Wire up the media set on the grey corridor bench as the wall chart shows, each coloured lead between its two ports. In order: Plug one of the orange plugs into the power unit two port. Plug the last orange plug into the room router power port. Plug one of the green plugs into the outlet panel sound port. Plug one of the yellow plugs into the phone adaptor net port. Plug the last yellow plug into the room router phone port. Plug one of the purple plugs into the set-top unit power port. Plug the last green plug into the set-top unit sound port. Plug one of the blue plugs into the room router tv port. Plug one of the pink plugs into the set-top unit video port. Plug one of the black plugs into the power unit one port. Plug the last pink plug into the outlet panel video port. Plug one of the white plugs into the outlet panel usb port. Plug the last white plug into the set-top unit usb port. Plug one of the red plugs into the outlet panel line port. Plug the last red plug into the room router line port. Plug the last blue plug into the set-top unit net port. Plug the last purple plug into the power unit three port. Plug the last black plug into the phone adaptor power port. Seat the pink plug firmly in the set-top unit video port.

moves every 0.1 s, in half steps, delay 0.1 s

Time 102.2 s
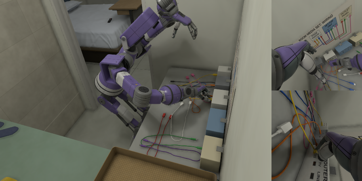C538 R583738508571567477539490591001t513536624i516559625m507545562r489543556e479681465 L545632526500600500408500538096t515512623i521394624m504394625r487393622e531629595

Rt500499500m500500501
Rt500499500i500501500
Rt500498500i500502500
Rt500498500i500502500
Rt500498499i500502499
Rt501497500i500501500m500499503r500499502
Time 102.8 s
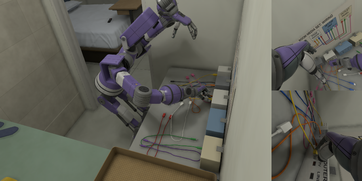C538 R583738508571567477539490591007t513532624i516563625m507545563r489543556e479681465 L545632526500600500408500538096t515512623i521394624m504394625r487393622e531629595

Ri499500500m500499506r500499505
hold
Rt501500500m499501505r500499505
Rm499501504r500499505
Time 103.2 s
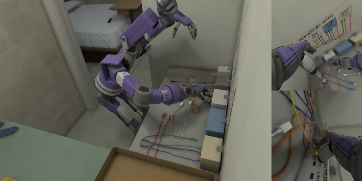C538 R583738508571567477539490591009t514530624i515564625m507544568r489542560e479681465 L545632526500600500408500538096t515512623i521394624m504394625r487393622e531629595

R498498501
R494484502m500500502r501499503
R488468503m500500502
R478456505r500499501
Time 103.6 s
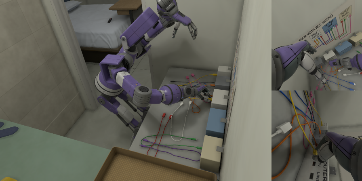C538 R582736508571567477539490591009t514530624i515564625m506544572r490541565e478679464 L546632526500600500408500538096t515512623i521394624m504394625r487393622e531629595

R473458507502500504500
R468462507503500507500m500499501
R468472507502500510500
R480486504m500499501
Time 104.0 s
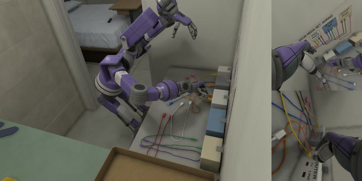C538 R576728509569569478540490591008t514530624i515563625m506544573r490540566e473672462 L545632526500600500408500538096t515512623i521394624m504394625r487393622e531629595

hold
hold
R500500500
hold
Rt500495501i499506502
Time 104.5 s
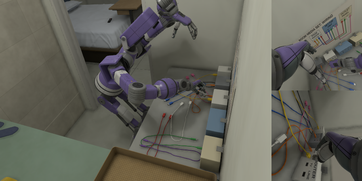C538 R574727509567571478540491591008t514530624i515563625m506543574r490540566e473671462 L545632526500600500408500538096t515512623i521394624m504394625r487393622e531629595

Rt500483503i499520503
Rt500468501i499533500
Rt501464498i500535497
Rt501473496i501524496
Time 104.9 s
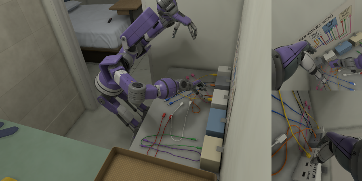C538 R574727509567571478540491591042t514509627i514588627m506543574r490540566e473671462 L545632526500600500408500538096t515512623i521394624m504394625r487393622e531629595

hold
hold
hold
Rt500499500
hold
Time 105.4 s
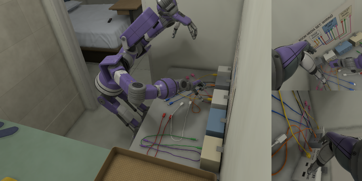C538 R574727509567571478540491591071t515488623i515605624m506543574r490540566e473671462 L545632526500600500408500538096t515512623i521394624m504394625r487393622e531629595

hold
R478496490503498507500t500508502i500497501
R453492476506498515500t500512501i500492501
R435490460508500518500i500488501e446466484
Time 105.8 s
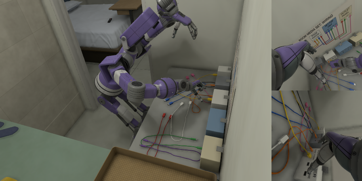C538 R570726507564574480539491591063t515494625i515601625m506543574r490540566e470666462 L546632526500600500408500538096t515512623i521394624m504394625r487393622e531629595

R426494453507500521500t500509499i500489500
R418496445508498525500t500509495
R414494440509498527500t500512489i500493491
R411498438512498528500t500512483i500489483
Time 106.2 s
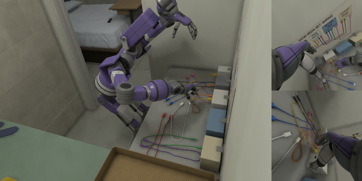C538 R553726496551584484541492591043t515508620i515588624m506543574r490540566e454669456 L545632526500600500408500538096t515512623i521394624m504394625r487393622e531630595

R412498435512498528500t501509486i501489483e426512490
R413498432510498528500t501511492i501490490
R416498433510498528500t501510497i501490497
R412502431510500528500t501512500i501489500
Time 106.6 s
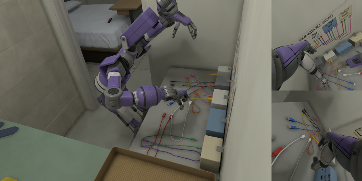C538 R535726483535593492541493591023t517521607i516574608m506543574r490540566e439671455 L545632526500600500408500538096t515512623i521394624m504394625r487393622e531629595

R415502432510500528500i501495500
R415502432508500529500i501495500
R415504432508500529500t500496499i501496498
R415506432510500528500t499494500i500499500
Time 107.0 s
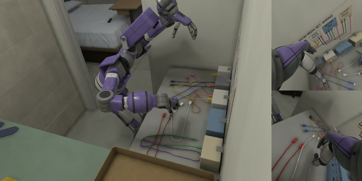C538 R517726470516599498542495591011t517528607i518566608m506543574r490540566e430674455 L545632526500600500408500538096t515512623i521394624m504394625r487393622e531629595

R415508432510500528500t500500499i500498500
R415512432510500528500
R416516433508500529500t501505500
R418522433509500531500t501505499i501494498m500500499e499500498
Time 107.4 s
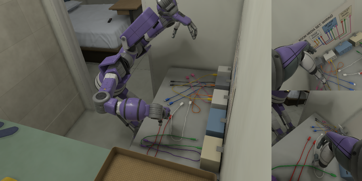C538 R499728456497600505543496590011t517528606i518564608m506543574r490540566e425676456 L545632526500600500408500538096t515512623i521394624m504394625r487393622e531629595

R418532433511500530500t500501500i500499500m500501500e507500497
R427546440510500528500t500503499i500497499e517502495
R435560449507500527500t500499501i500503501m500500501e528504495
R447562457506500526500i500502501
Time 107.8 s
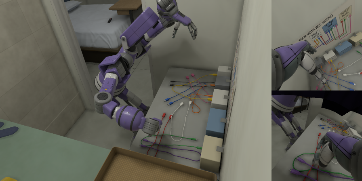C538 R483737444478597513543498590007t518531606i518562607m506544574r490540566e429677455 L545632526500600500408500538096t515512623i521394624m504394625r487393622e531629595

R460556467506500519500
R477538481503500512500
R491518493500500506500
hold
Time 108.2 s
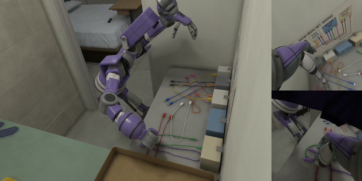C538 R477745440469594516544499590009t518530607i518564608m506543574r490540566e434678455 L545632526500600500408500538096t515512623i521394624m504394625r487393622e531629595

hold
hold
R495510513500504500500
R490522524500510500500
R489532526500512500500
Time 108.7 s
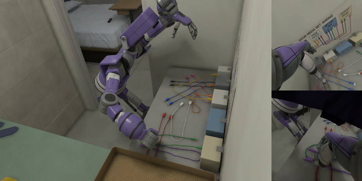C538 R476747442469594516545500589009t518530607i518564608m506543574r490540566e431679455 L546632526500600500408500538096t515512623i521394624m504394625r487393622e531629595

R493532518500510500500
R496528510
R497520503
R496516502t499503500i500497500
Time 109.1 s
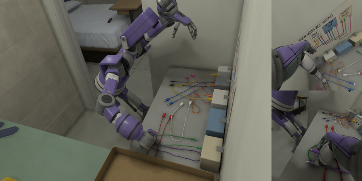C538 R476752445470594517550500586009t519530606i518564608m506543574r490540566e429680455 L545632526500600500408500538096t515512623i521394624m504394625r487393622e531629595

Rt498505500i500495500
R495514498t498505500i500495500
Ri500494500
Ri501494500
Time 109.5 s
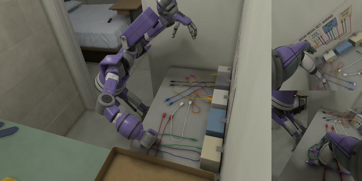C538 R476752445470594516550501587002t520534606i518560608m506543574r490540566e429680455 L545632527500600500408500538096t515512623i521394624m504394625r487393622e531629595

Rt498500501i501494500
Rt500500499i501497498m500500499
Rt500505498i501494497m500500497r500501498
R497502499t500508496i501492495r500500497
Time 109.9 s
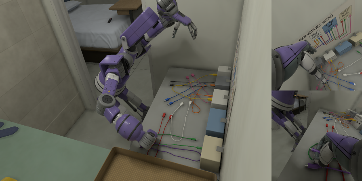C538 R475753445470594517550500586001t518534607i519556608m506543574r490540566e429680455 L545632526500600500408500538096t515512623i521394624m504394625r487393622e531629595

R499494498m500500497
R500484500m500500497r500500497
R500468500m500500497r500500497
R500456500m500500497
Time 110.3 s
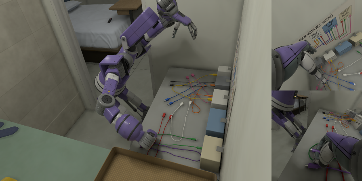C538 R475751445470594518550500586000t517535606i519556608m506543570r490540562e428680455 L545632526500600500408500538096t515512623i521394624m504394625r487393622e531629595

R500448500m500500497r500501497
R500450500
R500468500m500500497r500501497
R500488500
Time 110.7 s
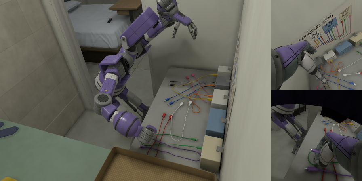C538 R475742445470594517550500586000t517535606i519556608m506543567r490541559e425679456 L545632526500600500408500538096t515512623i521394624m504394625r487393622e531629595

hold
Rt502507496m500501498r500501498
hold
hold
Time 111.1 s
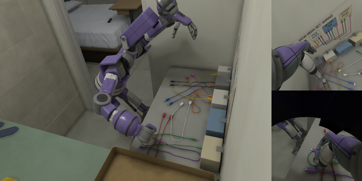C538 R475741445470594518550500586000t517535606i519556608m506544564r490542556e425678456 L545632526500600500408500538096t515512623i521394624m504394625r487393622e531629595

hold
hold
R514496507498516501500
R528490514496530502500
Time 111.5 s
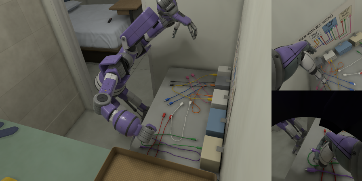C538 R475741445470594518551500586000t518535606i519556608m506544563r490543555e424678456 L545632526500600500408500538096t515512623i521394624m504394625r487393622e531629595

R534486518495538504500
R534488518495538504500
R534488518496538502500
R535488520496538502500
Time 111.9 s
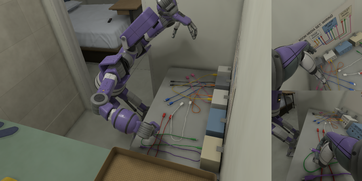C538 R482738449473594522572504570000t518535606i519556608m506544563r490543555e420679457 L545632526500600500408500538096t515512623i521394624m504394625r487393622e531629595

R535488520497540503500
R534488518497540503500
R534488518497538503500
R534490518498538505500
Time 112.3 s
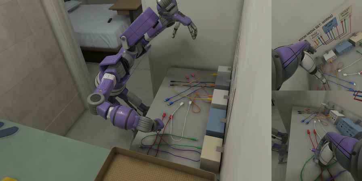C538 R489736453477594527588508547000t518535606i519556608m506544563r490543555e416679458 L545632526500600500408500538096t515512623i521394624m504394625r487393622e531629595

R534492518500538504500
R536492518500538504500
R536492518500538504500
R534494518500538504500
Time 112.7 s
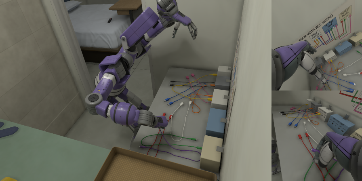C538 R497734457481593532597512522000t518535606i519556608m506544563r490543555e414679459 L545632526500600500408500538096t515512623i521394624m504394625r487393622e531629595

R534494518500538504500t500507497m500501499r500501500
R536494518500538504500
R536496518500538504500
R536498518500538504500
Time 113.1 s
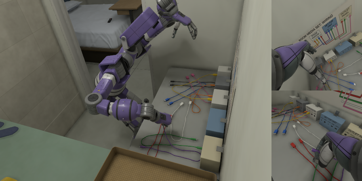C538 R505733461487593536599516494001t518535606i519556608m506545562r490543555e415679458 L545632526500600500408500538096t515512623i521394624m504394625r487393622e531629595

R536500518500538504500
R536500518502538506500
R536500518502540506500
R536502518502538506500
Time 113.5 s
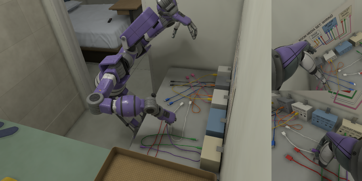C538 R512732465494592539593520468001t518535606i519556608m506545562r490543555e418678457 L545632526500600500408500538096t515512623i521394624m504394625r487393622e531629595

R536502518502538504500
R536502518502538504500
R536502518504538505500e536486493 Le500502500
R537502517504540505500
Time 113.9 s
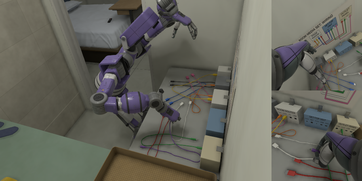C538 R520733468502591541580523445001t518535606i519556608m506545562r490543555e425677456 L545632526500600500408500538096t515512623i521394624m504394625r487393622e531629595

R538500514503540503500
R535504516503538503500
R536504518504540505500
R537502517504538505500
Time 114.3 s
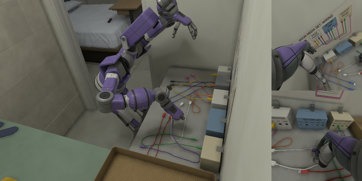C538 R528733472511590542561527426001t517535606i519556608m506545562r490543555e435674455 L545632526500600500408500538096t515512623i521394624m504394625r487393622e531629595

R538500514503538503500
R537502515505538502500
R537502515505538502500
R537502515505538502500e558488508
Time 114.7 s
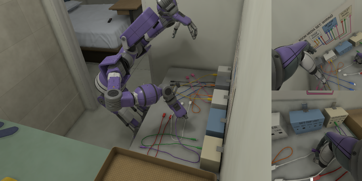C538 R535734475519589541541531414001t517535606i519556608m506545562r490543555e443673455 L545632526500600500408500538096t515512623i521394624m504394625r487393622e531629595

R538500512504538500500e556484509
R537500511504538500500
R537500511504538500500
R539500510504540500500
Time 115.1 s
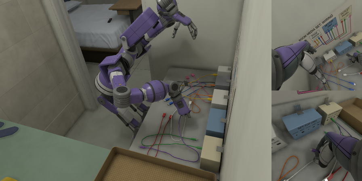C538 R544734477530588537513535407001t517535606i519556608m506545562r490543555e458670457 L545632526500600500408500538096t515512623i521394624m504394625r487393622e531629595

R539502510504538500500
R539504510506538500500
R537508506506538500500
R536512504504538498500e550500520
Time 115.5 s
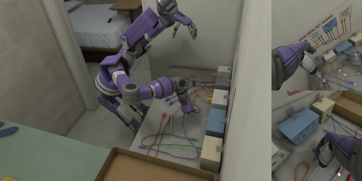C538 R551734479538587532490538408001t517535606i519556608m506545562r490543555e467670460 L545632526500600500408500538096t515512623i521394624m504394625r487393622e531629595

R535520501504536498500e549502523
R535528496504532498500
R531530491504518498500
R525530492
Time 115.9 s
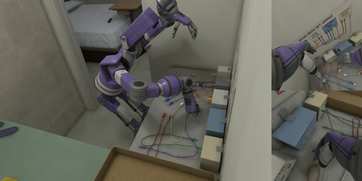C538 R560739479547585523466542416001t517535606i519556608m506545562r490543555e478672465 L545632526500600500408500538096t515512623i521394624m504394625r487393622e531629595

R513516495
hold
R500500500t501506498i502492495
hold
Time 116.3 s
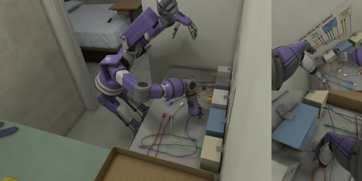C538 R563742478547585523466542416001t517535606i519556608m506545562r490543555e480674466 L545632526500600500408500538096t515512623i521394624m504394625r487393622e531629595

hold
R510500494501504502500
R519500488501506502500
R521500489501506502500
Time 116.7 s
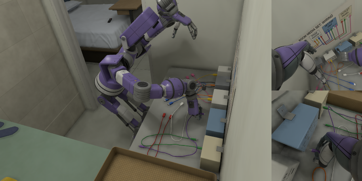C538 R564742477547585523464542417001t517534606i520555608m506545562r490543555e481674467 L545632526500600500408500538096t515512623i521394624m504394625r487393622e531629595

R518500490501504502500
R512500493
R508500494
R507500497
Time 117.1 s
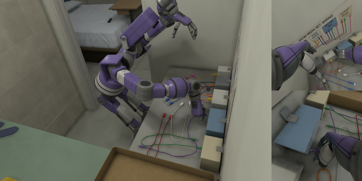C538 R567742475547586522461542418001t517534606i520555608m506545562r490543555e484675468 L545632526500600500408500538096t515512623i521394624m504394625r487393622e531629595

R506500500
hold
hold
hold
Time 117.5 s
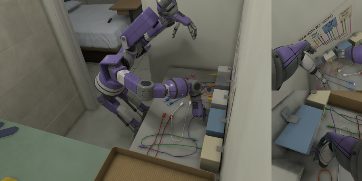C538 R568742475547586522461542418001t517534606i520555608m506545562r490543555e484675469 L545632526500600500408500538096t515512623i521394624m504394625r487393622e531629595

R504498500t502512494i501488492m500499501r500499501
R506498500t503517491i503484489
R511496500
R513496499t503517490i502483488
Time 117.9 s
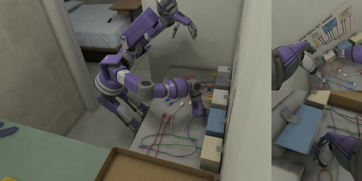C538 R568742474547586522461542418000t517535606i520556608m506545563r490543556e485675469 L545632526500600500408500538096t515512623i521394624m504394625r487393622e531629595

R514498496r500501499
R516498496t504517491
R516496496m500501499
R518496497
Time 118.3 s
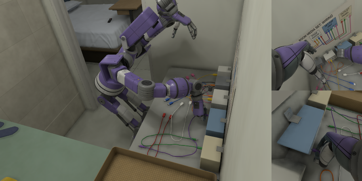C538 R569742474546586522461542418000t516536606i519556608m506544563r490543555e486675470 L545632526500600500408500538096t515512623i521394624m504394625r487393622e531629595

R520496496
R518498497
R516496497499500498500
Rt504517490i504483489
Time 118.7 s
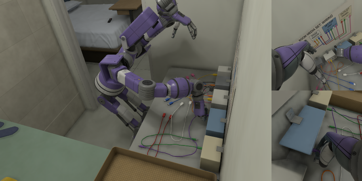C538 R570742474546586522461542418000t516536606i519556608m506545562r490544555e487675471 L545632526500600500408500538096t515512623i521394624m504394625r487393622e531629595

hold
hold
R506498500
R497500499
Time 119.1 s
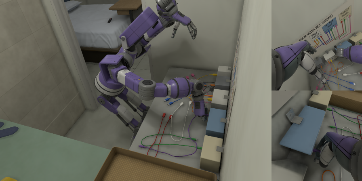C538 R571742474546586522461542418000t515536605i518556608m506545562r490543555e487675471 L545632526500600500408500538096t515512623i521394624m504394625r487393622e531629595

R494500500
hold
hold
R502500499t502513493i503487492
Rt501505498i501495498
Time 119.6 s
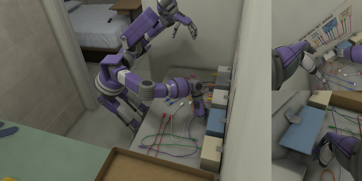C538 R570742474547586522461542418000t517536606i519556608m506545562r490543555e486675470 L546632526500600500408500538096t515512623i521394624m504394625r487393622e531629595

Rt500499500i500501500
hold
Rt501498500i500502500
Rt501497501i500502500
